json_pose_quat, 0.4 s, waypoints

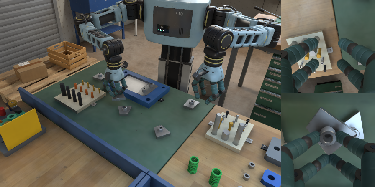R 481 -152 967, 2 -1 -100, 25 97 0, 17, tips 19 -17 131, 19 16 131, -19 7 127, -19 -4 127. L 534 244 1087, 0 0 -100, -50 -86 0, 28, tips 19 22 131, 19 -22 131, -19 -22 131, -19 22 131. Base. Camera 1252 257 1570, -77 -28 -57, -35 94 1
{"right": {"position": [0.481, -0.152, 0.967], "rotation": [0.009, 0.127, 0.992, -0.002], "gripper": 0.017, "thumb": [0.019, -0.017, 0.131], "index": [0.019, 0.016, 0.131], "middle": [-0.019, 0.007, 0.127], "ring": [-0.019, -0.004, 0.127]}, "left": {"position": [0.534, 0.244, 1.087], "rotation": [0.000, -0.965, 0.261, 0.001], "gripper": 0.028, "thumb": [0.019, 0.022, 0.131], "index": [0.019, -0.022, 0.131], "middle": [-0.019, -0.022, 0.131], "ring": [-0.019, 0.022, 0.131]}, "base": [0.000, 0.000, 0.000]}

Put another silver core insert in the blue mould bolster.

{"right": {"position": [0.368, -0.130, 0.968], "rotation": [-0.001, 0.446, 0.895, 0.000], "gripper": 0.003, "thumb": [0.019, -0.002, 0.125], "index": [0.019, -0.008, 0.120], "middle": [-0.019, -0.006, 0.121], "ring": [-0.019, 0.008, 0.121]}, "left": {"position": [0.541, 0.188, 1.062], "rotation": [0.000, -0.966, 0.260, -0.001], "gripper": 0.027}}
